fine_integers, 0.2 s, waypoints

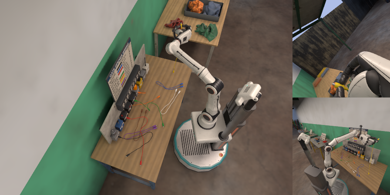R 271 -599 662, 12 -98 -19, -99 -11 -6, 0, tips 25 51 155, 27 79 157, 10 64 89, -15 61 79, -31 60 72. Base. Camera 560 721 1819, 2 -50 -87, -100 5 -5
27143,-59943,66232,14143,-13286,12308,0,2481,5143,15508,2672,7914,15681,951,6411,8875,-1465,6069,7938,-3141,5970,7226,0,0,0

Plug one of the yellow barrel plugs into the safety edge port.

26511,-61359,63069,14273,-13503,11529,31,2578,6185,15011,2855,6765,15025,953,6383,8913,-1488,6043,7939,-3043,5874,7279,-5,-3,-2
